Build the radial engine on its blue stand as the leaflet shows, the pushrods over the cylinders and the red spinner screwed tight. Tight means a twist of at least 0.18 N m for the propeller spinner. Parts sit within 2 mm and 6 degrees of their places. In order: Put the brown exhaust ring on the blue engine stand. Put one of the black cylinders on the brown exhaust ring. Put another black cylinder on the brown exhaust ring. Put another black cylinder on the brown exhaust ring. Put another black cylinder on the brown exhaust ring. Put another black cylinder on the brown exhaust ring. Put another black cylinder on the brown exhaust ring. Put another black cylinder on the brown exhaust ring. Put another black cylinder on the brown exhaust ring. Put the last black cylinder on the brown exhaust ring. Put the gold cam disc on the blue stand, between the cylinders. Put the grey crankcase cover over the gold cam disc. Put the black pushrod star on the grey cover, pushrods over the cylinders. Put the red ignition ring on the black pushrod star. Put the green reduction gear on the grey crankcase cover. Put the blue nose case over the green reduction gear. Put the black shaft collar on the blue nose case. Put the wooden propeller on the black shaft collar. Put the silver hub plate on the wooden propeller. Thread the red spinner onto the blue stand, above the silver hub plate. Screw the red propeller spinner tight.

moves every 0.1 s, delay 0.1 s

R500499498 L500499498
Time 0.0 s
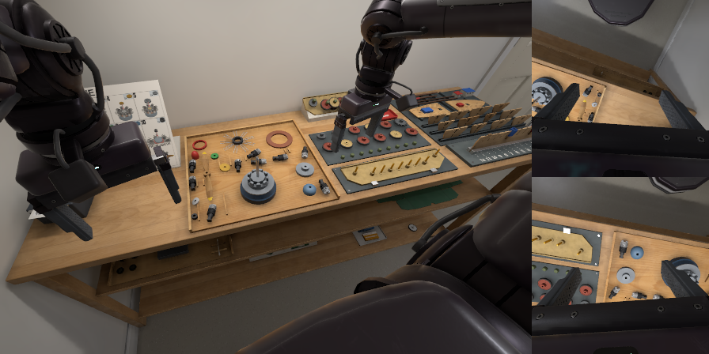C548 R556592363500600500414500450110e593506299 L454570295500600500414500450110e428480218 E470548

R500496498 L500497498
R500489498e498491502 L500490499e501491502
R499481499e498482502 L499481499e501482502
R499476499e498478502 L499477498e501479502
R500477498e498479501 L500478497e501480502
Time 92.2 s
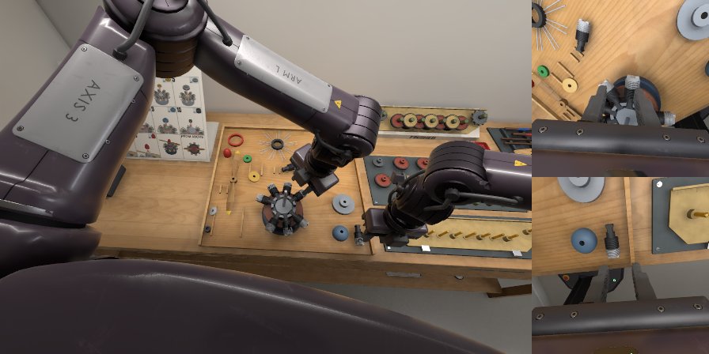C558 R567645294500600500600500492031e621542260 L524633331486598517555522420037e468527317 E513558

R495510504 L488499541493508495500
L488502543493508495500
L489503542494508495500
L489502540494508495500
L490501535495507496500
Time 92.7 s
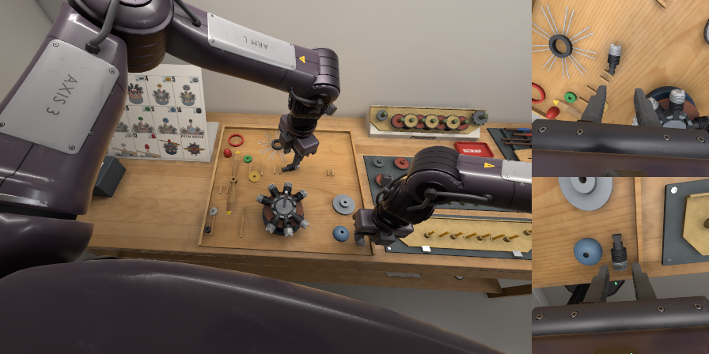C558 R566649296500600500600500492031e620543261 L518633354496600505544506410037e461529320 E513558

L492501527496506497500e504513502
L496500514e502512502
L497500503500501499500e502506501
hold
L499499498
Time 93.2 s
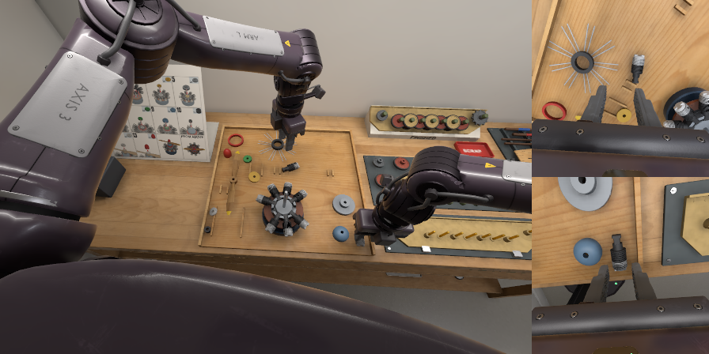C558 R566649295500600500600500492031e620543261 L516633363500600500537500407037e460533320 E513558

hold
hold
R498500500 L499500499
R497499500
hold
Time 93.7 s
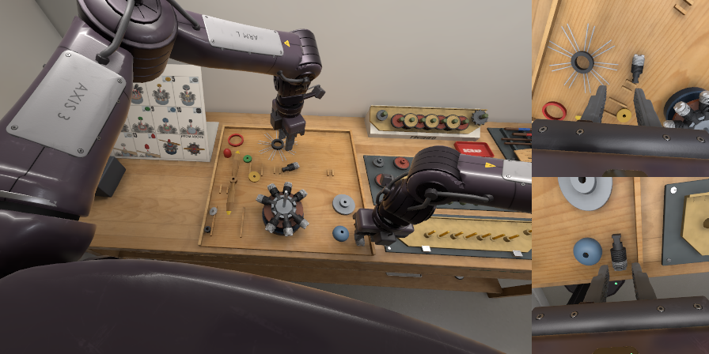C558 R566649296500600500600500492031e620543262 L516633364500600500537500407037e460533321 E513558

hold
hold
R498500500500500496500 L488502501
R497500501499500491500 L476505504
R495500501499500488500 L466508507e479506504
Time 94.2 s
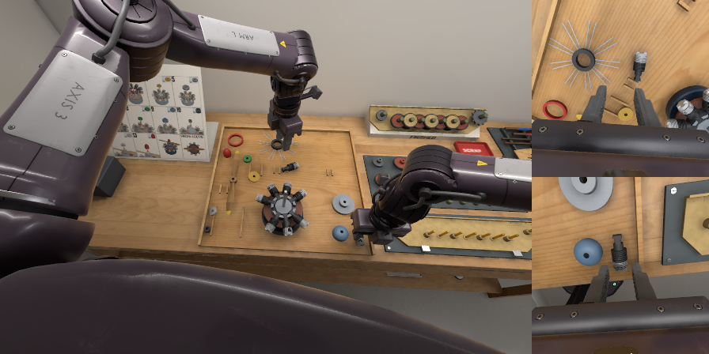C558 R565649296506600500599494492031e616542267 L511634365500600500537500407037e456533322 E513558

R495500501499499486500 L460510508e473510504
R496500501499499487500 L458510508e473510503
R497499501499500490500 L460509507e475511502
R499499499500500494500 L466507506e479511501
L474506504e486507500
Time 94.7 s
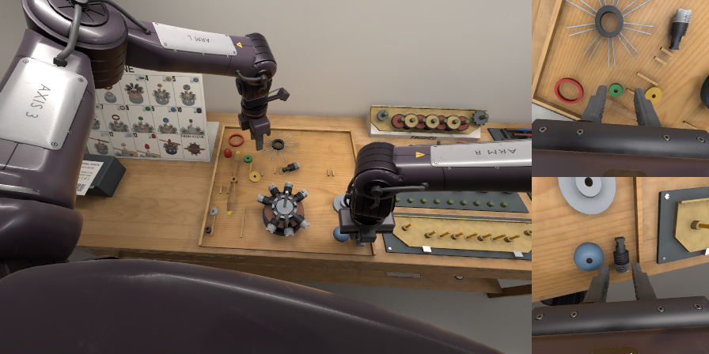C558 R564649297526597498596474493031e605542280 L491640369501600500537500407037e441537322 E513558

L486503501e494504500
hold
hold
hold
hold
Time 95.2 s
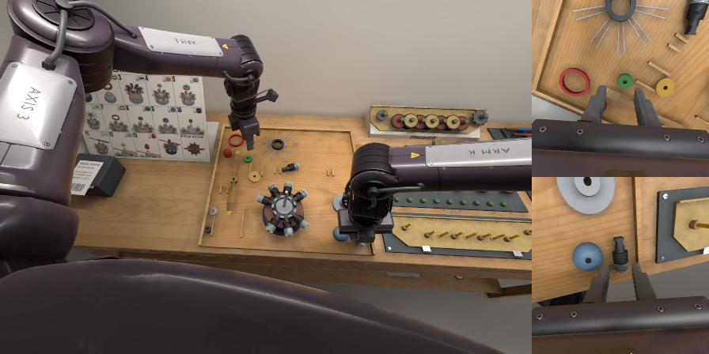C558 R564649297526597499596474493031e604542280 L487641370500600500537500407037e438538322 E513558

hold
hold
R500499498
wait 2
R500500499
hold
R500501499
R502504499
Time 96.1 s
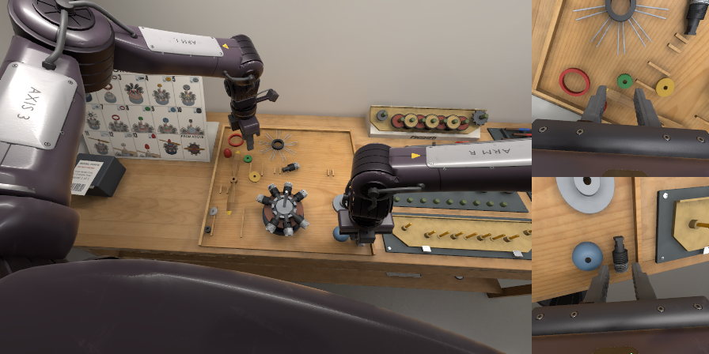C558 R564649297526597499596474493031e605543280 L487641370500600500537500407037e439538322 E513558

R503507499
R503509499
R502509499
R502509499
R502509499
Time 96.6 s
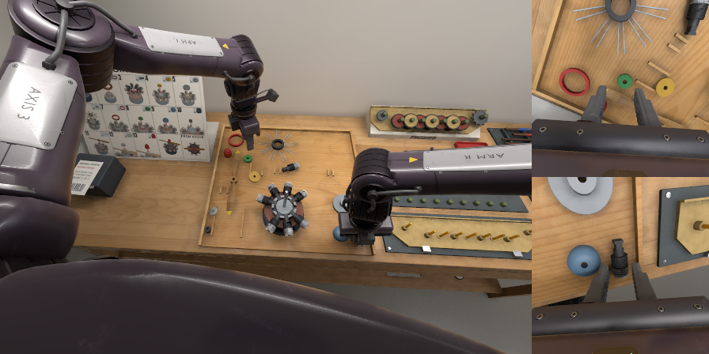C558 R565653297526597498596474493031e605545280 L487641370500600500537500407037e439538322 E513558

R502508498
R502505499
hold
hold
R499499499500500500478
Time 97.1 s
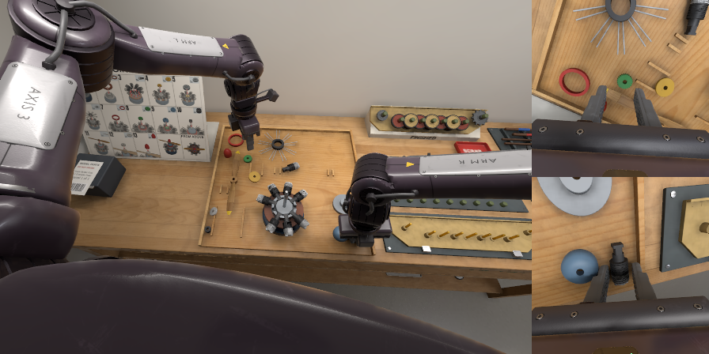C558 R566657297526597498596474493031e605547280 L487641370500600500537500407037e439538322 E513558

hold
hold
hold
hold
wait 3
R495491496500502501500
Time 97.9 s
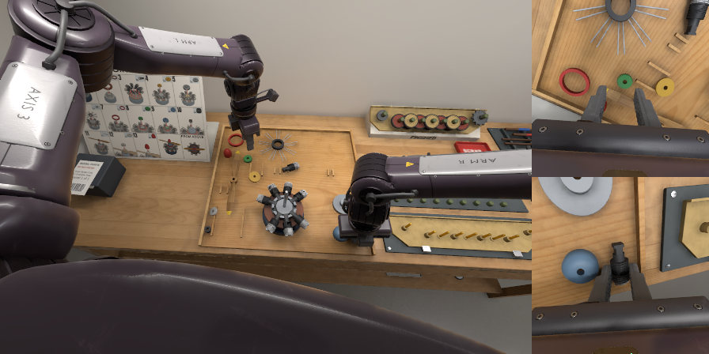C558 R566657297526597498596474493023e605547280 L487641370500600500537500407037e439538322 E513558

R489482492500505501500
R480479488500508501500e492488506
R471480484501512501500e480481514
R466483482501515501500e471477518
R462486482500516501500e472485517
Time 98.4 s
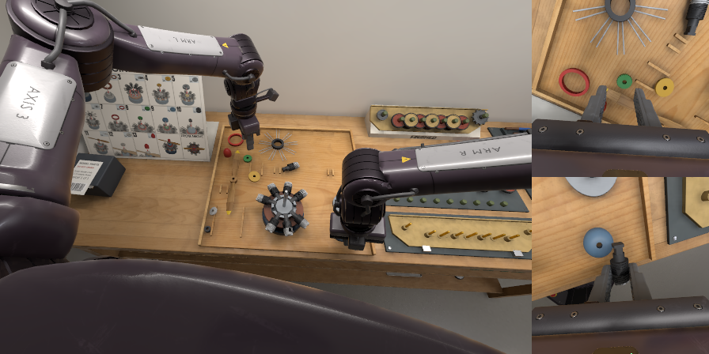C558 R554647290523597495594476475023e597539285 L487641370500600500537500407037e438538322 E513558

R462488484500517502500e472490514
R464489487500517502500e473491512
R464489491500517501500e473489511
R465489494500517501500e473491509
R466489499499517501500e479497507
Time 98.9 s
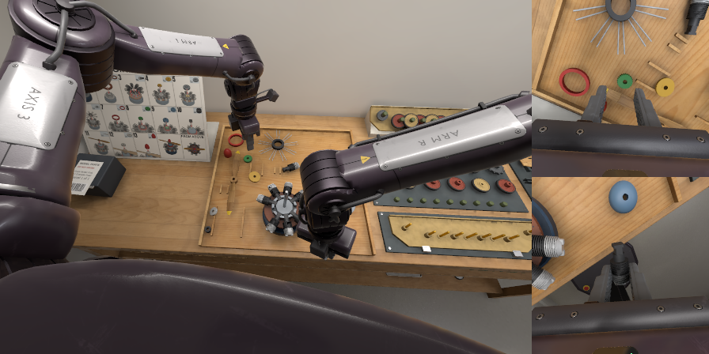C558 R535641285519598489583478449023e585534291 L487641370500600500537500407037e439537322 E513558

R467489504499517501500e479496506
R469490509499517500500e477491505
R470491514500517500500e478495504
R470493518500517500500
R472495521499517500500
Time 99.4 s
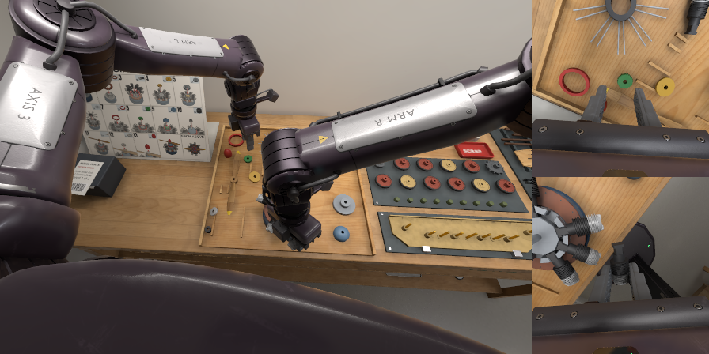C558 R516635291514597482559478423023e570531295 L487641370500600500537500407037e439538322 E513558

R473498526499516500500
R474501529499516499500
R476503528499515499500
R479506526499514500500
R486508519499510500500
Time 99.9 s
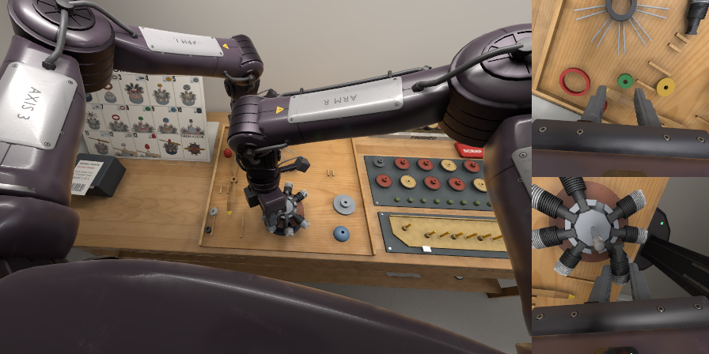C558 R502637306509597476533474409023e558537297 L487641370500600500537500407037e439537322 E513558

R492508512500506499500
R497505505
hold
R501499499
hold
hold
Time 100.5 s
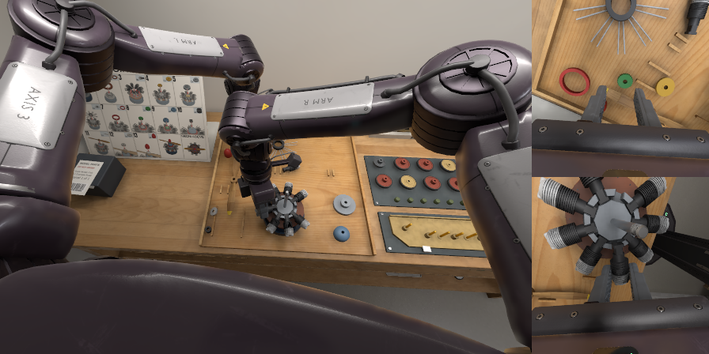C558 R499639310508596475528474408023e553539297 L487641370500600500537500407037e439537322 E513558

hold
hold
R502499498
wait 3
R501500499500501500500
R501501499
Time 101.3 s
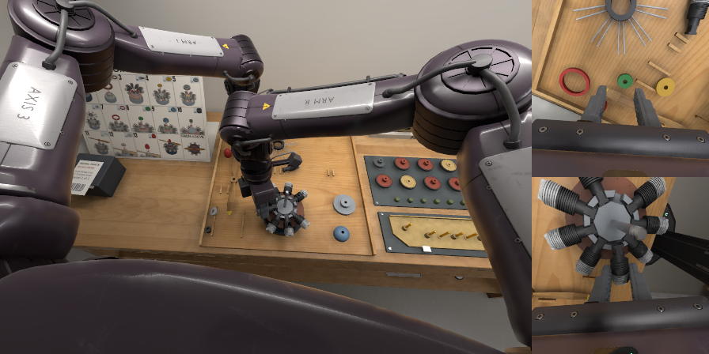C558 R500639310508597475528474408023e554539297 L487641370500600500537500407037e439537322 E513558

R502502499
R501504499500500501500
R501505498
R501503498
hold
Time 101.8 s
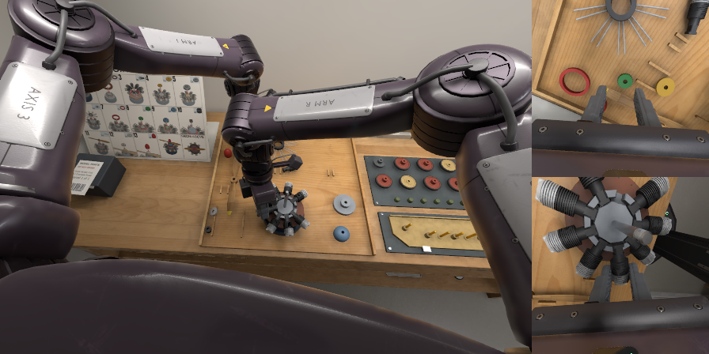C558 R500641310507597475528474408023e554541297 L487641370500600500537500407037e439537322 E513558

hold
R501502499
R501505499
R501506499
R501505499
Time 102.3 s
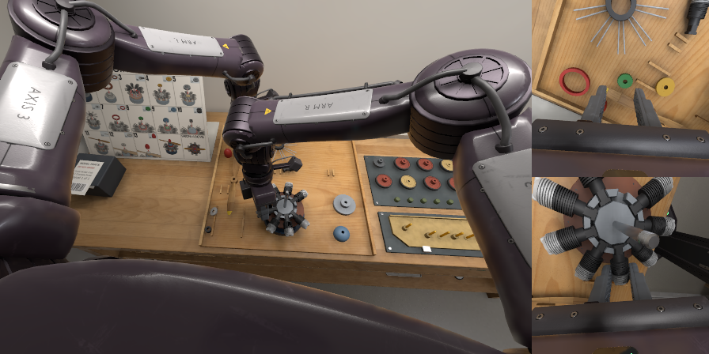C558 R500643310507596475528474408023e554542297 L487641370500600500537500407037e439537322 E513558

R501503498
hold
hold
R501500498500500500510
R501500498500500500508
hold
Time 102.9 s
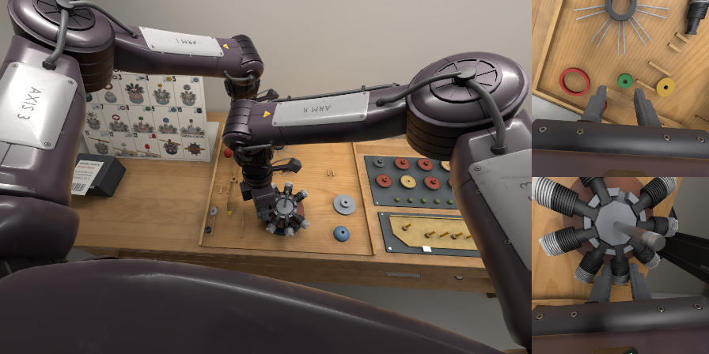C558 R500644310508597475528474408024e553542297 L487641370500600500537500407037e439538322 E513558

hold
hold
hold
hold
hold
R501486499
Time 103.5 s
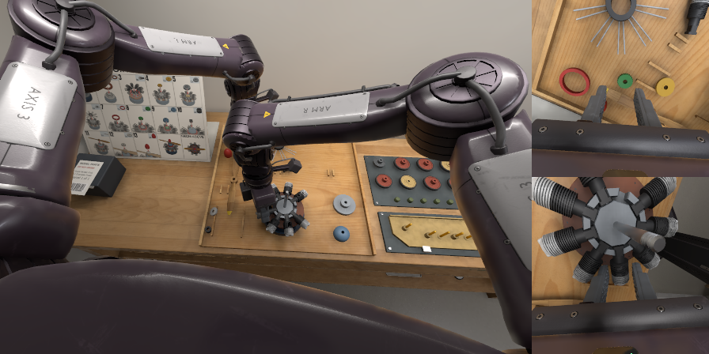C558 R500644310508597475528474408031e554542297 L487641370500600500537500407037e439537322 E513558

R503472500e504479498
R509463501501500500500e508465495
R515458501501500501500e514463493 L502499498
R523459503502500501500e520462490 L511501495
R530464505503500501509e525466488 L522504492
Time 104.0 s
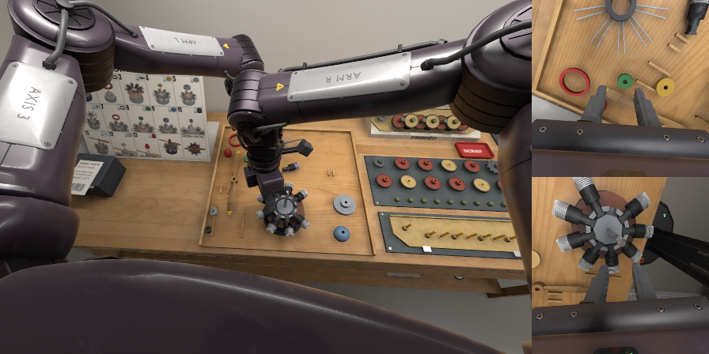C558 R506625312507597477528476407031e561525294 L489641369501600500537500407037e441538322 E513558

R537474506503500501500e530477488 L532505489
R542486507503500501500 L538506487
R547498509504500501500 L541507486
R549507510504500501500 L541507486
R548512509504500501500 L541508485500500500500
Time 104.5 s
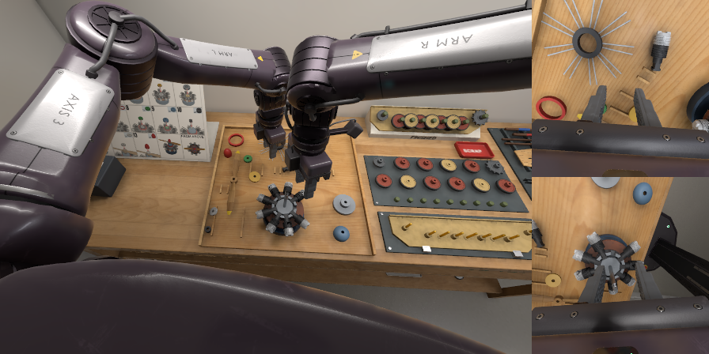C558 R529619317504599484528484406040e581517287 L509645363500600500537500407037e454542323 E513558

R548513509504500501500e531502488 L538507486
R548513509505500501500e529501486 L532505488
R548513510505500501500 L525504491
R548513510505500501500e530513486 L513502494
R548513510505500501500e534523485
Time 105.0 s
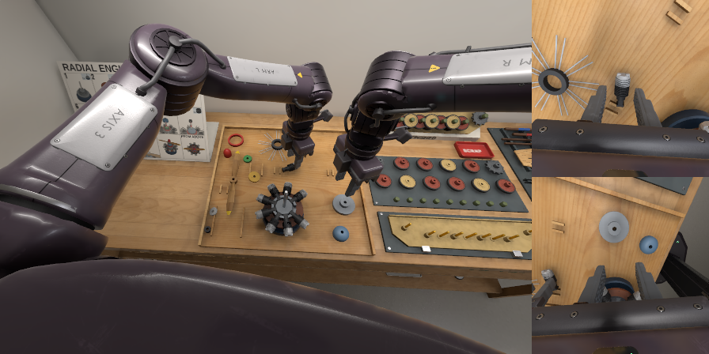C558 R556627323502600493529493405040e598520279 L524649358500600500537500407037e467546320 E513558

R547513509504500501500e532525484 L499499499
R544512509504501501500e525521485
R537510508504500500500e519517487
R529507506503500500500e512512491
R515504502
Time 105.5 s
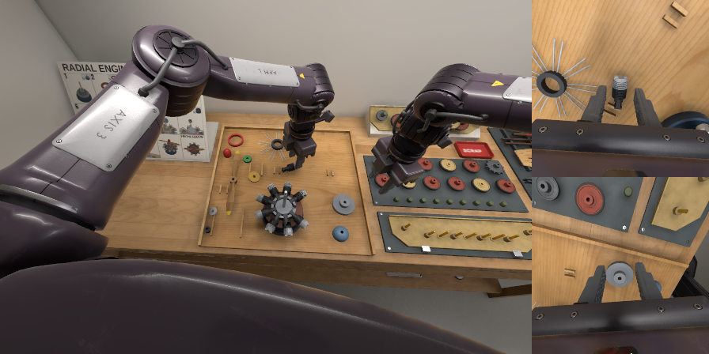C558 R579633327500600499529499404040e612530269 L524648358500600500537500407037e467546320 E513558

R503500500
hold
hold
hold
hold
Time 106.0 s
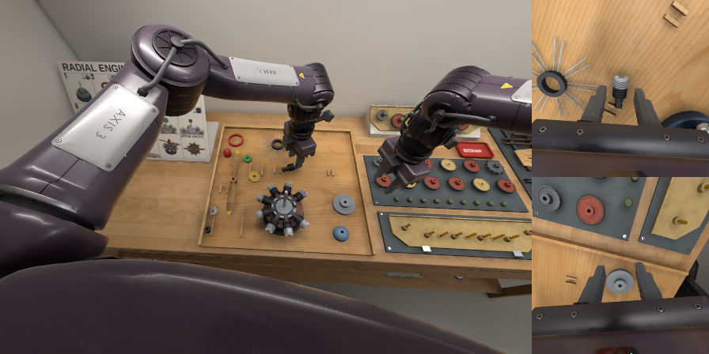C558 R580633327500600500529500404040e613531269 L524648358500600500537500407037e467546320 E513558

R498499499
R497499500
hold
R498499499
hold
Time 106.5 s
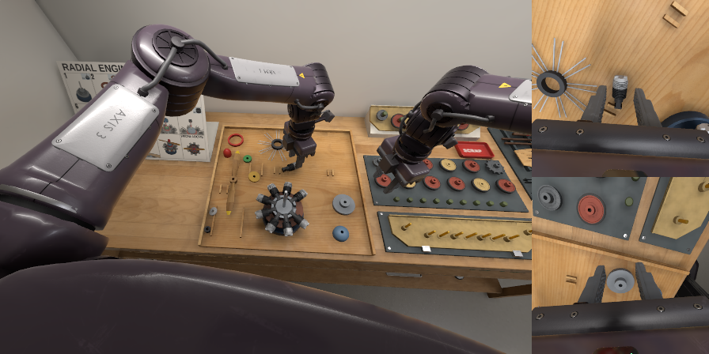C558 R580633328500600500529500404040e612531269 L524648358500600500537500407037e467546320 E513558

R499499499501500500500
L498501499
L497505499
L497510499
L498513498
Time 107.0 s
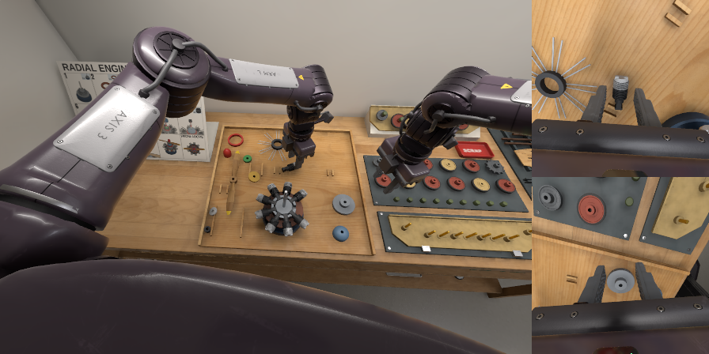C558 R580633328500600500529500404040e612531269 L524650358500600500537500407037e467547320 E513558

L498514498
L498513499
L498509499
L499503499
hold
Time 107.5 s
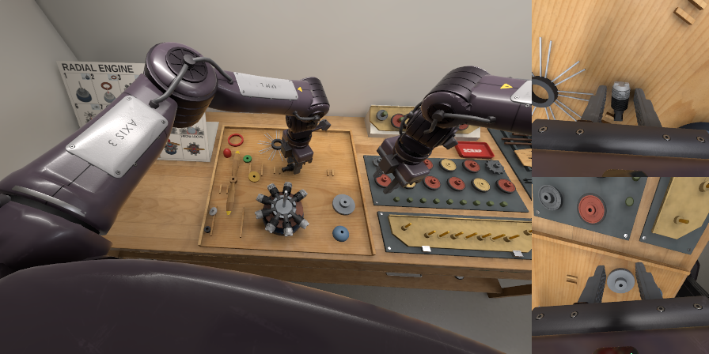C558 R580633328500600500529500404040e612531269 L524657358500600500537500407037e469552320 E513558

hold
L498499499500500500472
hold
hold
hold
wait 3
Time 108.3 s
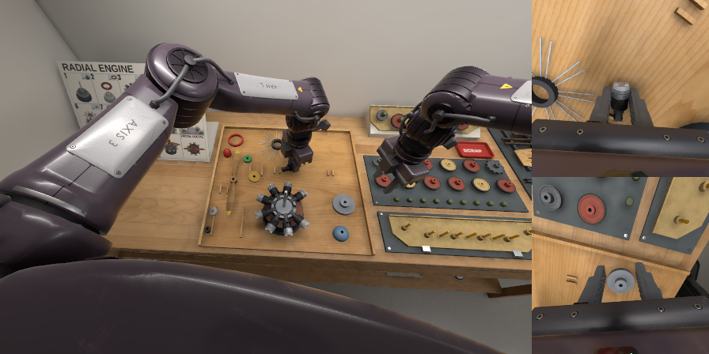C558 R580633328500600500529500404040e612531269 L524657358500600500537500407023e469552320 E513558

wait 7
L499487494500502500500
L499476487500503500500
L500468478500505500500
L501466469500508500500
L503468463500511500500
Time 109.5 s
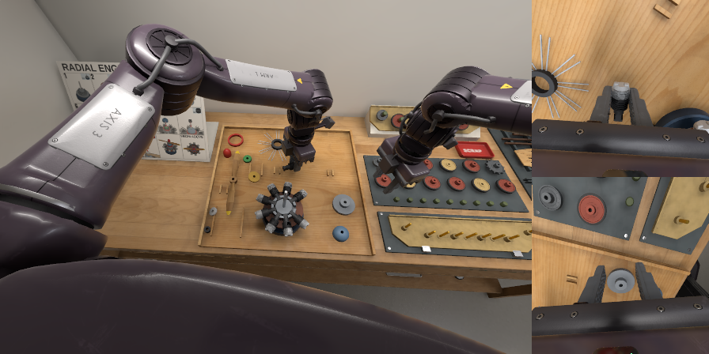C558 R579633328500600500529500404040e612531269 L525646351500600500531500405023e462542321 E513558

L504474457499512500500
L504482453499513501500
R499499499 L504489451500514501500
L504497453500513500500
L503504458499512500500
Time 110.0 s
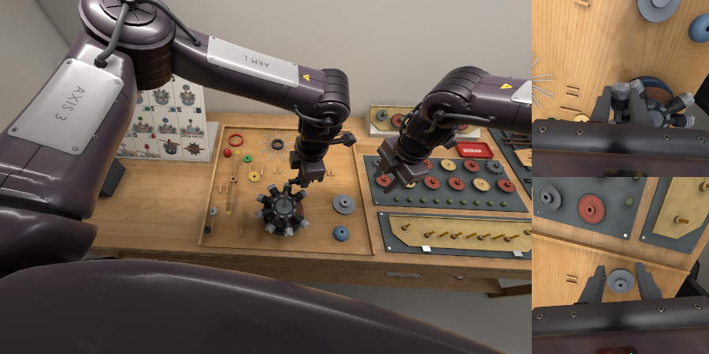C558 R580633328500600500529500404040e612531269 L527636327500600501507501400023e460535321 E513558

L502508468499509500500
L501509479500506500500
L500505490
L499501497
hold
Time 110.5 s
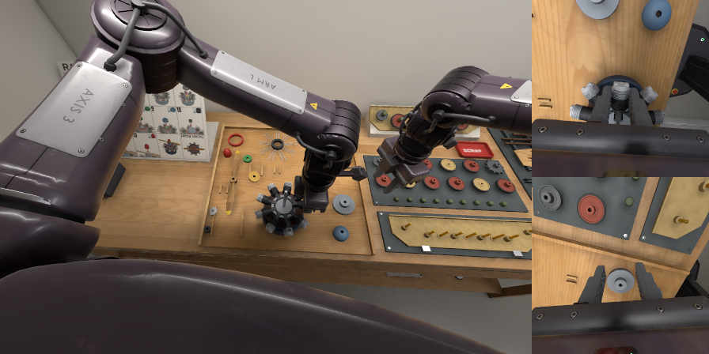C558 R579633328500600500529500404040e612531269 L528639314499600500495500400023e463537321 E513558

hold
L499500499
L499501500
L499502500e504499499
L499502499
L500502499
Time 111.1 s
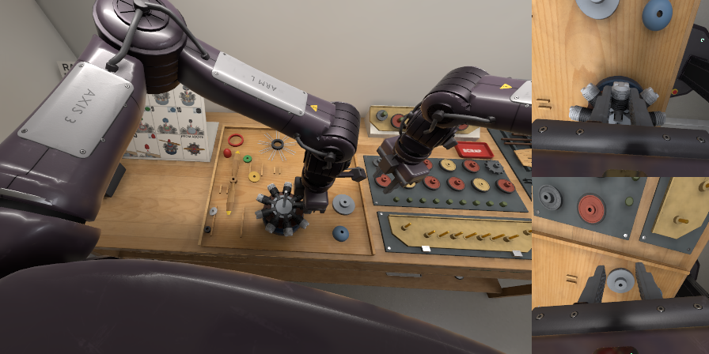C558 R580634328500600500529500404040e612531269 L528640315499600500495500400023e463537321 E513558

L499503499
L499503500
hold
hold
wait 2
L498502499
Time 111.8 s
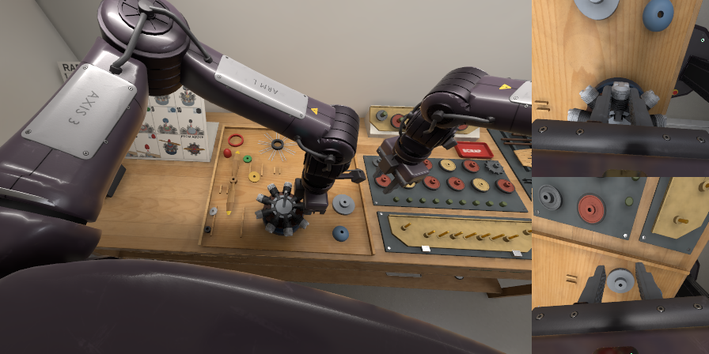C558 R580634328500600500529500404040e612531269 L529642315499600500495500400023e464538321 E513558

L498505499
L499506499
L499505499
hold
hold
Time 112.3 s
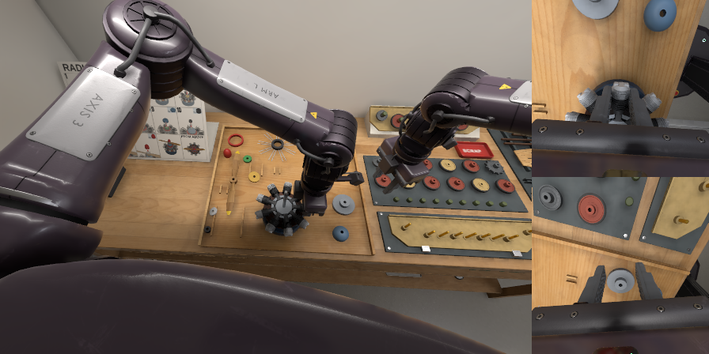C558 R579634328500600500529500404040e612531269 L528644314499600500495500400023e464539321 E513558

hold
L499500499500500500510
L499500499500500500508
hold
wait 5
L498486500
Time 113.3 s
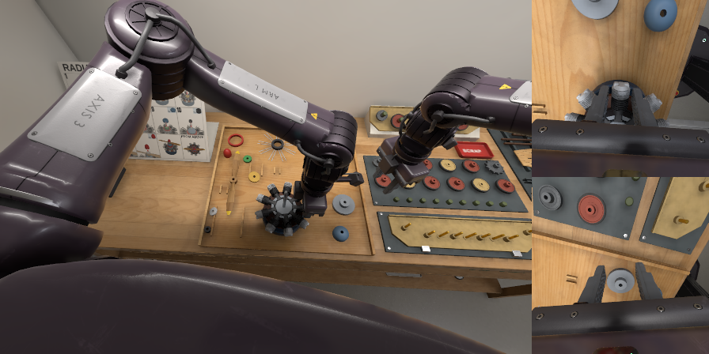C558 R580634328500600500529500404040e612531269 L529645314499600500495500400031e464539321 E513558

L497473502500500500520
L495471510500501501500
L491476518501502502500
L485487530501503502500
L479498539501503503500
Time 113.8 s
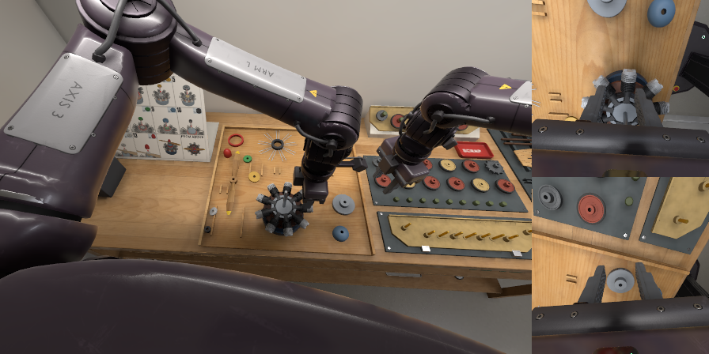C558 R580634328500600500529500404040e612531270 L526633321498600501492501400051e460531321 E513558

L473506542501504504500
L469510541502505504500
L464513535502505505500
L461517528502505505500
L460523519502505504500
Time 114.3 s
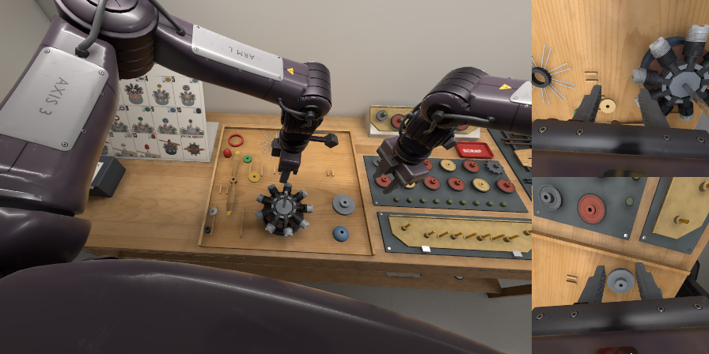C558 R580634328500600500529500404040e613531269 L510638342489599504484502401051e454532321 E513558

L461527513502504504500
L467526507501503504500
L476522503501503503500
L487512501
L495503499
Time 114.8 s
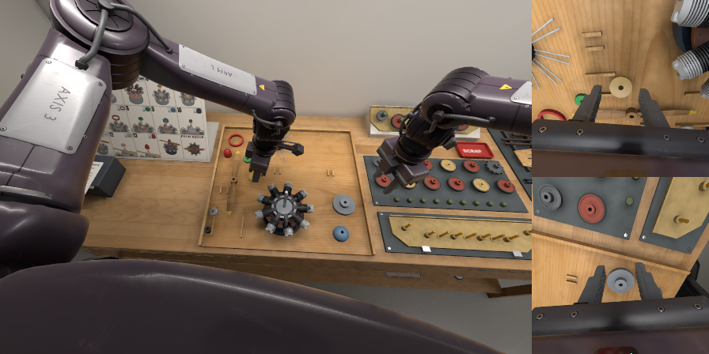C558 R580634328500600500529500404040e613531269 L493651348483598507477503403051e449537323 E513558

hold
hold
hold
hold
L500499500
hold
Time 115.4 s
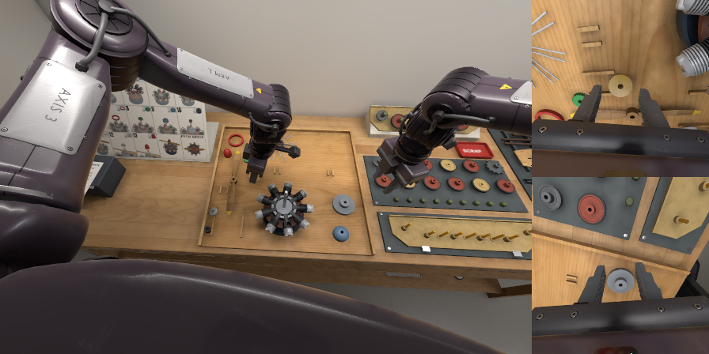C558 R580634328500600500529500404040e613531269 L493651348483598507477503403051e449537323 E513558

L500500499
hold
hold
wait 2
L499501499500498500500
L499503499
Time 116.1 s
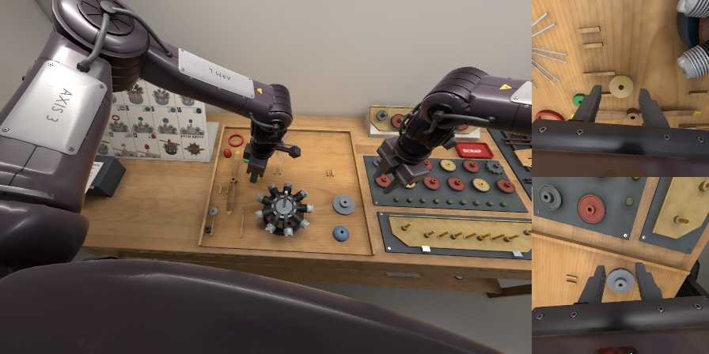C558 R580634328500600500529500404040e613531269 L493652348483598507477503403051e449538323 E513558

L499504498500498500500
L498505499500497500500
L498505499
L498504499
L498504499
